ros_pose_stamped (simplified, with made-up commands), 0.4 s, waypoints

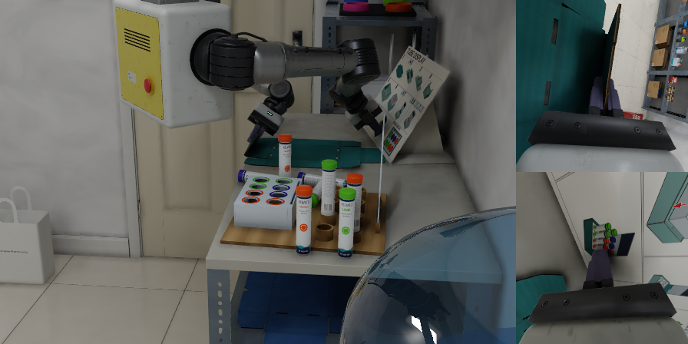R 685 8 909, 65 -15 -74, 64 -41 65, 0. L 334 168 892, -73 -20 -66, -64 53 55, 3. Base. Camera -741 -1607 1528, 49 80 -34, 85 -52 0
right_pose: {position: {x: 0.6848, y: 0.0079, z: 0.9092}, orientation: {x: 0.800, y: 0.481, z: 0.257, w: 0.250}}
right_gripper: {position: 0.0000}
left_pose: {position: {x: 0.3345, y: 0.1683, z: 0.8917}, orientation: {x: 0.469, y: -0.780, z: -0.111, w: 0.399}}
left_gripper: {position: 0.0034}
base: {forward: 0.0000, left: 0.0000, turn_left: 0.000}

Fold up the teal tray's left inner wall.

right_pose: {position: {x: 0.6967, y: -0.0037, z: 0.9031}, orientation: {x: 0.796, y: 0.481, z: 0.263, w: 0.255}}
right_gripper: {position: 0.0050}
left_pose: {position: {x: 0.3198, y: 0.1691, z: 0.8886}, orientation: {x: 0.473, y: -0.769, z: -0.131, w: 0.410}}
left_gripper: {position: 0.0000}
